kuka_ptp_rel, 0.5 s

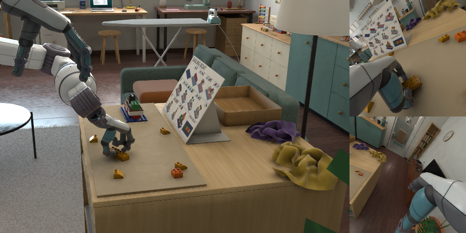R joints 107 66 -47 113 -102 101 -141, 632 -366 486, -1 0 -100, 100 0 -1, 119, tips 21 -14 152, 30 130 154, 6 130 155. L joints 88 47 -85 113 36 -99 110, 686 217 19, 0 1 -100, -70 -71 0, 13, tips 24 -34 133, 26 -80 135, 9 -54 88. Torso joints 492. Base. Camera 909 -1314 736, -1 94 -35, 100 2 2

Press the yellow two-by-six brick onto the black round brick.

R: PTP_REL {A1 0.05, A2 0.03, A3 0.04, A4 0.15, A5 0.05, A6 0.07, A7 0.10}
L: PTP_REL {A1 1.30, A2 2.02, A3 1.58, A4 1.87, A5 1.65, A6 -0.77, A7 -1.94}
L: GRIP(0.0)
L: SET_index({index_x 0.0, index_y 0.0, index_z -1.0})
L: SET_middle({middle_x 0.0, middle_y 0.4, middle_z -6.0})
